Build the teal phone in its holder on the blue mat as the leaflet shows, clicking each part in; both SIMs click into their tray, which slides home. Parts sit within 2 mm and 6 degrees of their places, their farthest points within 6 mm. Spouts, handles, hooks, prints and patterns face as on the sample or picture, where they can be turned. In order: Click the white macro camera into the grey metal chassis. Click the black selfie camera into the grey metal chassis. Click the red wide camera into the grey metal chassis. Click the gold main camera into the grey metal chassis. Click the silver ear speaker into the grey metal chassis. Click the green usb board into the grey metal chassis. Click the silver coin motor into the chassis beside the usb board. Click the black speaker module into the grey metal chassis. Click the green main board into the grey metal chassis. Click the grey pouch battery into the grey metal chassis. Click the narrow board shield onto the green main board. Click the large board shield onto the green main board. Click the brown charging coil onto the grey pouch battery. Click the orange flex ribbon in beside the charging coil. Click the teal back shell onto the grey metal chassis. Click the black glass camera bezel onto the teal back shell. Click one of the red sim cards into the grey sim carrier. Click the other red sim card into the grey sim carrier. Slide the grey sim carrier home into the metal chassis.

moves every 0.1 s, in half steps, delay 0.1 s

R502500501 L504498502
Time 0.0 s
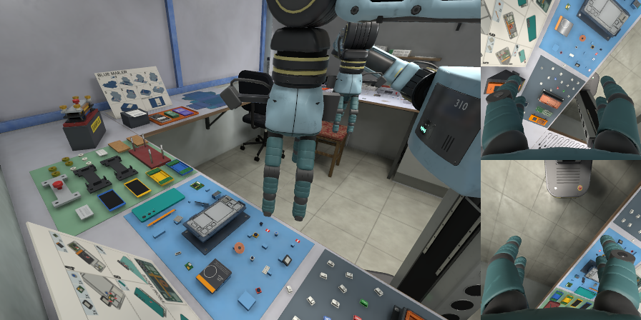C532 R572560406500600500481500402112t519434631i519566631m481566631r481434631e599516477 L517548318500600500519500598112t519566631i519434631m481434631r481566631e584499281

hold
hold
hold
hold
hold
R504498502
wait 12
R502494501 L502494501
R502480501e500482500 L502480501e497482503
R502466501e500466500 L502464501e497466503
R504456502e500456500 L504456502e497454501
R504464500e498462499 L504462500e497460501
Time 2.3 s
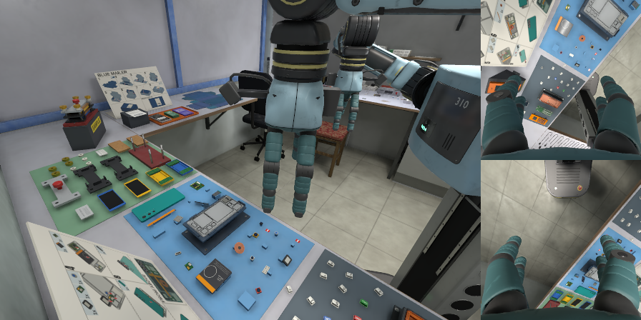C532 R572556406500600500481500402112t519434631i519566631m481566631r481434631e599512477 L517545318500600500519500598112t519566631i519434631m481434631r481566631e584495281

R504478502
R502490501
hold
hold
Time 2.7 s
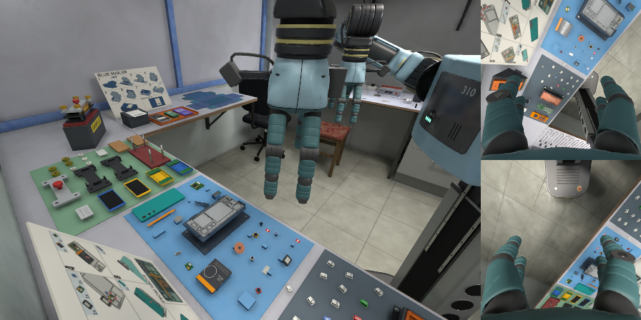C532 R573553406500600500481500402112t519434631i519566631m481566631r481434631e599509477 L517541317500600500519500598112t519566631i519434631m481434631r481566631e584492281

hold
Rt500502500i500498500m500498500r500502500 Lt500498500i500503500m500503500r500497500
Rt500512500i500488500m500488500r500512500 Lt500488500i500512500m500512500r500488500
Lt500488500i500512500m500512500r500488500
Rt500511500i500489500m500489500r500511500 Lt500489500i500511500m500511500r500489500
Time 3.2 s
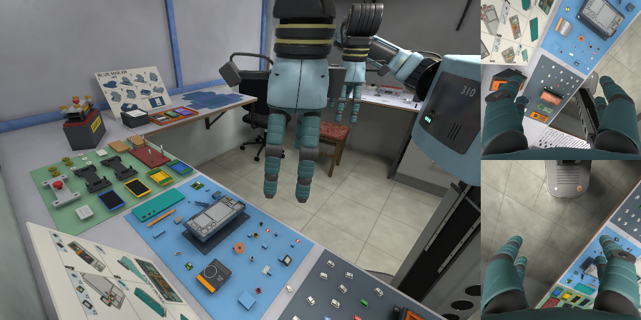C532 R572552406500600500481500402108t519438632i519562632m481562632r481438632e599509477 L517541317500600500519500598108t519562631i519438631m481438631r481562631e584492281

Rt500511499i500490499m500490499r500510499 Lt500489500i500511500m500511500r500489500
Rt500511497i500489499m500489499r500511499 Lt500489497i500511498m500511498r500489498
Rt500511490i500489493m500489493r500511493 Lt500489491i500511493m500511493r500489493
Rt500517482i500487486m500487486r500513486 Lt500485483i500513486m500513486r500487486
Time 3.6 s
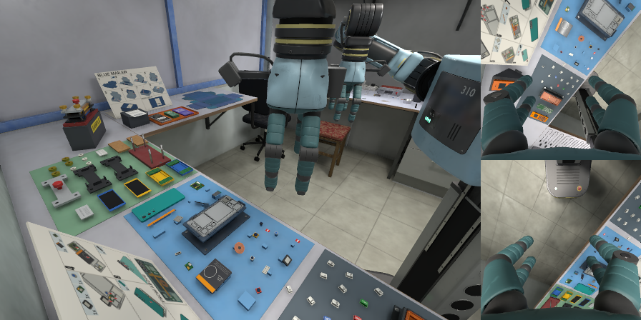C532 R572552406500600500481500402074t519456629i519546631m481546631r481454631e599509477 L517541317500600500519500598074t519544630i519454630m481454631r481546631e584492281

Rt500515485i500484483m500484483r500516483 Lt500486484i500516483m500516483r500484483
Rt500510490i500487486m500487486r500513486 Lt500489488i500513486m500513486r500487486
Ri500494493m500494493r500506493 Lt500491493i500510490m500510490r500490490
Rt500501498i500497496m500497496r500503496 Lt500491496i500508494m500508494r500492494
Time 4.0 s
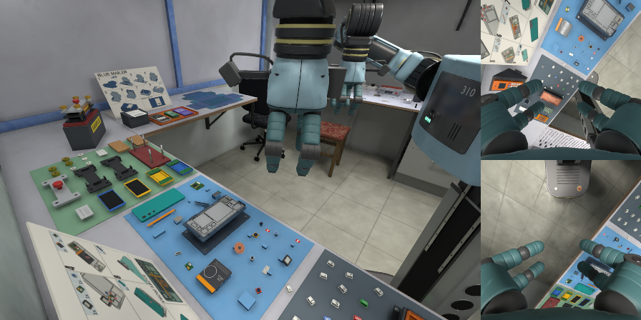C532 R572552406500600500481500402040t519473612i519529614m481529614r481471614e599509477 L517541317500600500519500598040t519527612i519471614m481471614r481529614e584492281

Rt500502499i500496498m500496498r500504498 Lt500490499i500508497m500508497r500492497
Rt500500499i500500499m500500499r500500499 Lt500495499i500509498m500509498r500491498
Rt500503498i500495498m500495498r500505498 Lt500495500i500506499m500506499r500494499
Rt500499500i500500499m500500499r500500499 Li500506500m500506500r500494500
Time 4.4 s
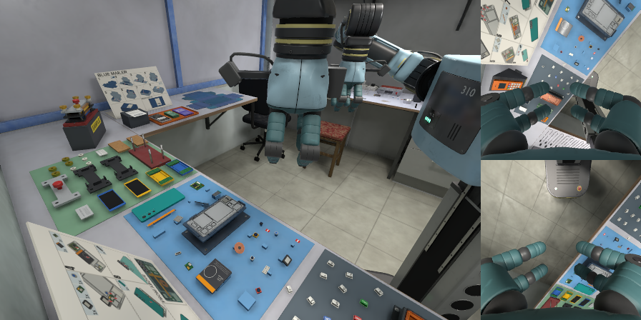C532 R572552406500600500481500402036t519474611i519527612m481527612r481473612e599509477 L517541317500600500519500598021t519518609i519481609m481481609r481519609e584492281

Lt500497499i500503498m500503498r500497498
Lt500499500i500501500m500501500r500499500
Lt500497498i500504497m500504497r500496497
Lt500500501i500501501m500501501r500499501
Lt500500501
Lt500501501
